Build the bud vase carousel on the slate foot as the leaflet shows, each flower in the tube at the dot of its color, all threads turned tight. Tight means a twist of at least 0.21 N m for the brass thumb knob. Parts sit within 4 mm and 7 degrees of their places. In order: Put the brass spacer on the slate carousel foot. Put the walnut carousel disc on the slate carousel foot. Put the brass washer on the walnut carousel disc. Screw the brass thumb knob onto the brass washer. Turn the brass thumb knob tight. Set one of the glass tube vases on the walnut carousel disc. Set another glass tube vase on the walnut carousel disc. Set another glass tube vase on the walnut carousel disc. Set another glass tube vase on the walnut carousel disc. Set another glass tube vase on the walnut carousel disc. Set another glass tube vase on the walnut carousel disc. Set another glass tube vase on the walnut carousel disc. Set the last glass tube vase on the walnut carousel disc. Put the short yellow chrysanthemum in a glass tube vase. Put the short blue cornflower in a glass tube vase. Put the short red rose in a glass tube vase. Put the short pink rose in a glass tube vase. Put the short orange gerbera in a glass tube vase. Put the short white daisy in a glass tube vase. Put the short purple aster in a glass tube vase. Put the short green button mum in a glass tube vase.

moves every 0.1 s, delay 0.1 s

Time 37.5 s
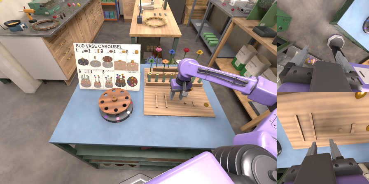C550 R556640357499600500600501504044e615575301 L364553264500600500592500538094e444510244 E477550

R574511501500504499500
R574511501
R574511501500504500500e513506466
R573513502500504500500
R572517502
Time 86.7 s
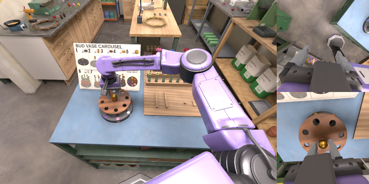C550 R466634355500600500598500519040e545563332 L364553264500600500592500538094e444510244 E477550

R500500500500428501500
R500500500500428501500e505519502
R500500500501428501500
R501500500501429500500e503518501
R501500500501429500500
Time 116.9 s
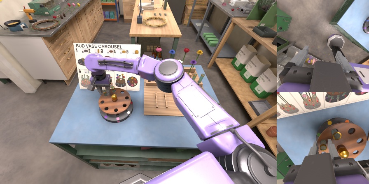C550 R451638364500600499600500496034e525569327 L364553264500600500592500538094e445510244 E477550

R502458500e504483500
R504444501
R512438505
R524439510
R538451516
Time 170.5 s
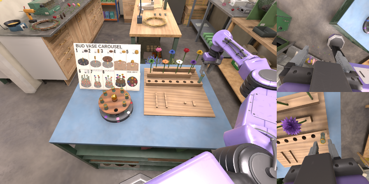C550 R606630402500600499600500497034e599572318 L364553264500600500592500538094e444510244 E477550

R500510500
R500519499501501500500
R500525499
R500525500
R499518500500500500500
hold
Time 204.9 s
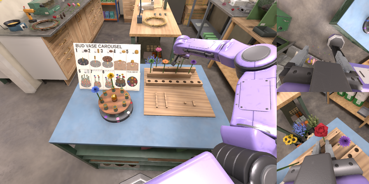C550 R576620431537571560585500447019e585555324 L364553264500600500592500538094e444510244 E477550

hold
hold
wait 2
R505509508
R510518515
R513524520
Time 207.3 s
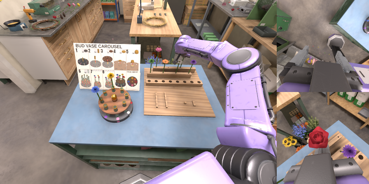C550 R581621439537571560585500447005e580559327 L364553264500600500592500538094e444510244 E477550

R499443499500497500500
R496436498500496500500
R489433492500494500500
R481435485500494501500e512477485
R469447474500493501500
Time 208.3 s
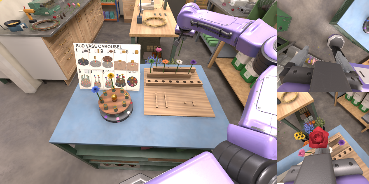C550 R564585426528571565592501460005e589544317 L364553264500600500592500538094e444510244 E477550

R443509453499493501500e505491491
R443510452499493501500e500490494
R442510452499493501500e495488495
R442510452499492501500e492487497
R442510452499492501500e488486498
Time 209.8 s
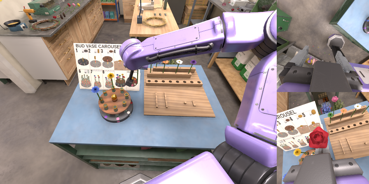C550 R497594370505572569599504489005e571527312 L364553264500600500592500538094e445510244 E477550

R468515473500495500500
R481512484
R491508492
hold
hold
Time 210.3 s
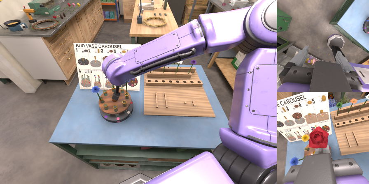C550 R484598360500572569600504495005e560525312 L364553264500600500592500538094e445510244 E477550

hold
hold
hold
R500507498
R500514496501500500500
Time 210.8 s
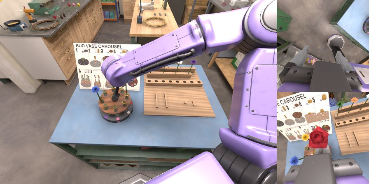C550 R484599359500572569600504496005e560525312 L364553264500600500592500538094e445510244 E477550

R499523495503500500500e489504505
R499527497504500499500e484506507
R499531498505500499500e481507508
R499532499505500499500e479508507
R499533499504500499500e480509508
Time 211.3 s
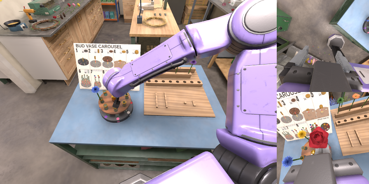C550 R484609358501569572600503496005e556526314 L364553264500600500592500538094e445510244 E477550

R500532500e483511508
R501529500500500501500e489512509
R501526501497500501500e496512510
R502522501495500502500
R502519501495500502500
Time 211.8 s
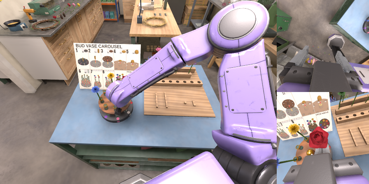C550 R484620358501569573600503496005e550530317 L364553264500600500592500538094e445510244 E477550

R501516501
R500514500
R500510500499500500500
hold
hold
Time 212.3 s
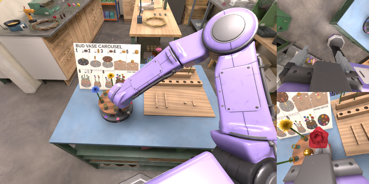C550 R484626358500571570600505496005e549533320 L364553264500600500592500538094e445510244 E477550

hold
R501501500500500500513
hold
hold
hold
R500499497
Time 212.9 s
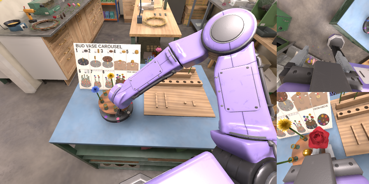C550 R484626358500571570600505496018e549534320 L364553264500600500592500538094e445510244 E477550

R499495485
R499490471e498488491
R503483459500498500500e503482486
R511478458500497500500e514479484
R527480479500495499500e536486489
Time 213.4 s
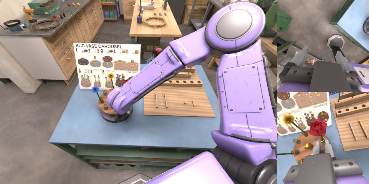C550 R484623350499571570600505497018e549531318 L364553264500600500592500538094e445510244 E477550

R542486506500494499500e558498495
R551492530499494499500e573510499
R554496543499494499500e578519498
R551496550500494499500e575525495
R547497553500493499500
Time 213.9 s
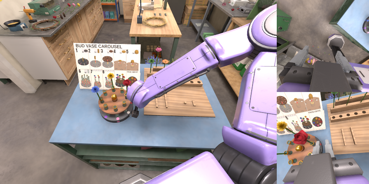C550 R500618355494572569600504505018e569530315 L364553264500600500592500538094e444510244 E477550

R542496557501493499500
R539496560501494499500
R536496563501494499500
R534497565501494499500
R531496566501494499500
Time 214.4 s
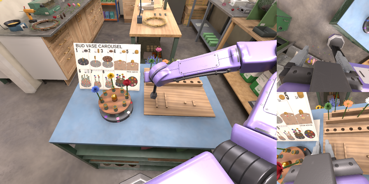C550 R516617378489572569599503513018e592540312 L364553264500600500592500538094e444510244 E477550

R529496567501493499500e508516504
R526496568501493499500e500513508
R525496569501494499500
R524496569501494500500
R522496569501494500500
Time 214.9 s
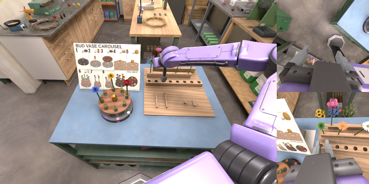C550 R527616405484572568598501522018e595546314 L364553264500600500592500538094e444510244 E477550

R521499569502494500500
R519503565502494499500
R515510551502495500500
R509516535501496500500
R504514519
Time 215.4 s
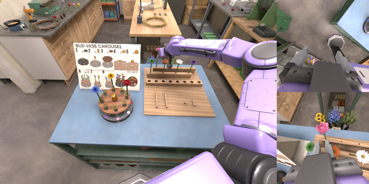C550 R536617429479571567596500529018e587552321 L364553264500600500592500538094e445510244 E477550

R501509509
hold
hold
hold
hold
hold
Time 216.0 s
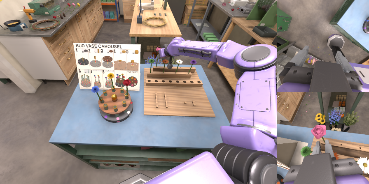C550 R536620432478571567595500531018e584556324 L364553264500600500592500538094e444510244 E477550

R497510509
R494519517
R492524523
R492524523
R495517516
hold
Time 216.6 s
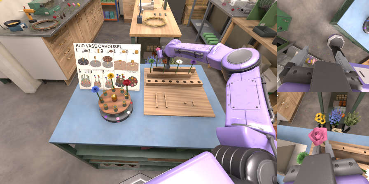C550 R534626438478571567595501531018e578561328 L364553264500600500592500538094e444510244 E477550

R500503503501500500500
R500500500501500500489
hold
hold
hold
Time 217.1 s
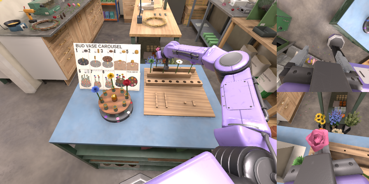C550 R534629440478571567595500531005e576564330 L364553264500600500592500538094e444510244 E477550

hold
hold
R500489500
R500477500
R500467500e507490496
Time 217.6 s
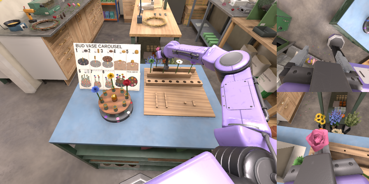C550 R534628440478571567595500531005e576563329 L364553264500600500592500538094e444510244 E477550

R500461499
R500455499
R500446500
R499437498
R497430495500501500500
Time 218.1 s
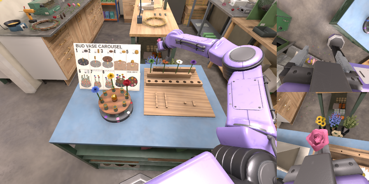C550 R534611440478571567595500531005e578558328 L364553264500600500592500538094e444510244 E477550

R491429486e504472489
R485432476e507470485
R477442463500501500500e511469482
R470454452499502500500e513468478
R465468443
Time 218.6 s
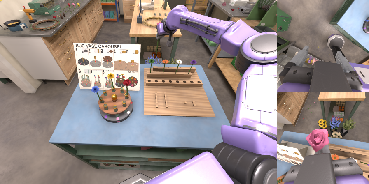C550 R529585433479571567595500530005e580547323 L364553264500600500592500538094e444510244 E477550

R462479438
R461486436
R460490435500501500500e504474478
R460491434499502500500e500475479
R459492434e495475480
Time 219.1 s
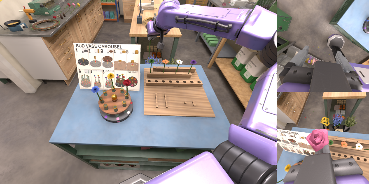C550 R514577409480571568596500528005e584535313 L364553264500600500592500538094e444510244 E477550

R459492434e491474481
R459492434499501499500e487473480
R459492434e483472480
R459492433499502500500e479472479
R459492434e479477483
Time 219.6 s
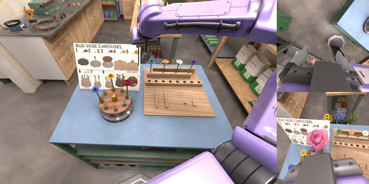C550 R498573383482571568597500526005e581525305 L364553264500600500592500538094e444510244 E477550

R459492434e480485491
R459492434499501500500e479490496
R459493435e476492499
R459499435500501500500e470488495
R461509437500501500500e465489496
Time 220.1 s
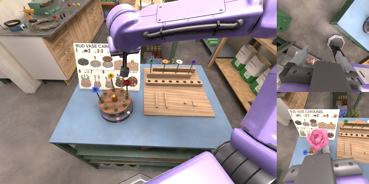C550 R482569358483571568597500524005e573518301 L364553264500600500592500538094e444510244 E477550

R465527444e463493501
R472545454499501500500e462497504
R481560470499501500500e464501507
R490567483e466505510
R496562492e472507511
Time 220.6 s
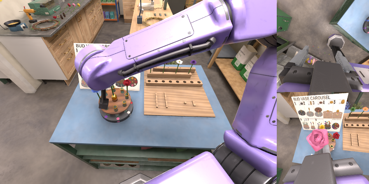C550 R470583339484571569598500522005e559515301 L364553264500600500592500538094e445510244 E477550

R499550496e478507510
R500532498e486506507
hold
hold
R500502500
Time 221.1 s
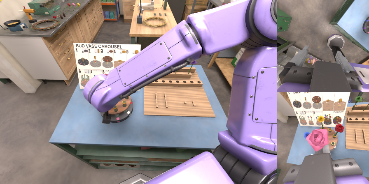C550 R470599337484571568598500522005e551517304 L364553264500600500592500538094e445510244 E477550

hold
hold
hold
R501506497501501500500
R502512494
R502521494502501500500
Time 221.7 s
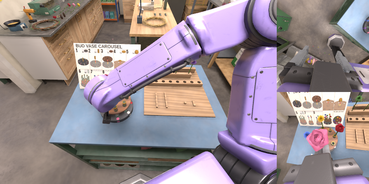C550 R469599337484571568598500522005e550517304 L364553264500600500592500538094e445510244 E477550

R501527497503500500500e481504502
R500531500504500501500e478507505
R500536501504500501500e475510507
R500537502
R501537502
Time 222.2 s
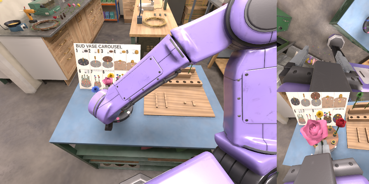C550 R469608337484567572598500521006e543519305 L364553264500600500592500538094e444510245 E477550

R501535501499500499500
R501531500497500499500
R500524500496500499500
R501520499
R501517499
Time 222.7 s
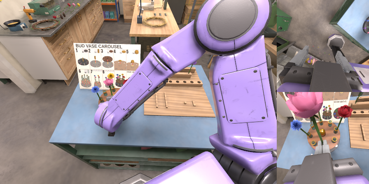C550 R470621336484568572598500521005e535523307 L364553264500600500592500538094e445510244 E477550

R500516499e494509507
R500513499
hold
hold
hold
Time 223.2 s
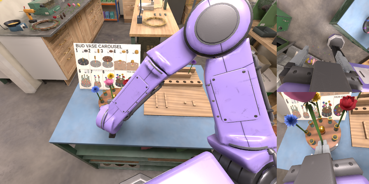C550 R470625336484569571598500521006e533525309 L364553264500600500592500538094e444510244 E477550

hold
R501494500
R501486500498500500500
R500478501498500500500
R499475503497500499500
R498478508494500499500
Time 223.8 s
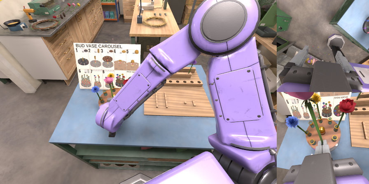C550 R470623336485570570598500521005e536524308 L364553264500600500592500538094e445510244 E477550

R497484514491500498500
R496491518490500498500
R496497518491500498500
R497500513
R499501508496500499500
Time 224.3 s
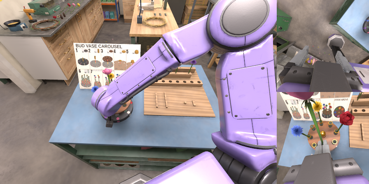C550 R469617341486577563598500521005e543524311 L364553264500600500592500538094e444510244 E477550

R499500503e504505506
Re503503505
hold
hold
hold
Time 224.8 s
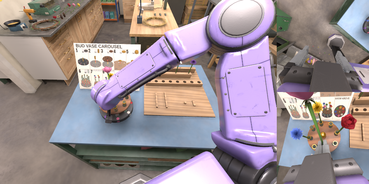C550 R468617343487579560598500521005e544526313 L364553264500600500592500538094e444510244 E477550

hold
hold
R501506500
R501513500499499500500
R501518499
R500519498
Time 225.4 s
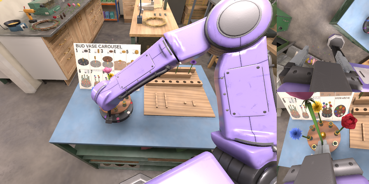C550 R468619343487579560598500521005e544526313 L364553264500600500592500538094e444510244 E477550

R500518497500500500500
R501515497
R501511497
hold
hold
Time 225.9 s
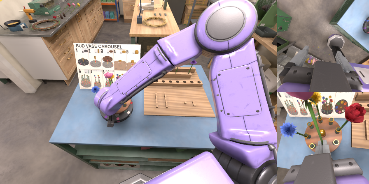C550 R469625342487579559598500522005e540528314 L364553264500600500592500538094e445510244 E477550

hold
hold
hold
hold
R500501500499500500511
hold
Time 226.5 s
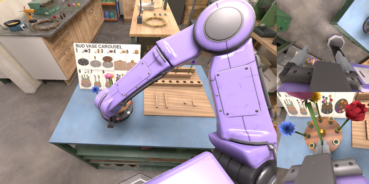C550 R469626342487579560598500522006e540528314 L364553264500600500592500538094e445510244 E477550

hold
R500500500500500500500
hold
hold
hold
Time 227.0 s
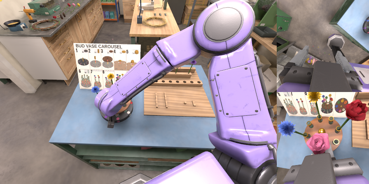C550 R469626342487580559598500522016e540529314 L364553264500600500592500538094e445510244 E477550

hold
hold
hold
hold
hold
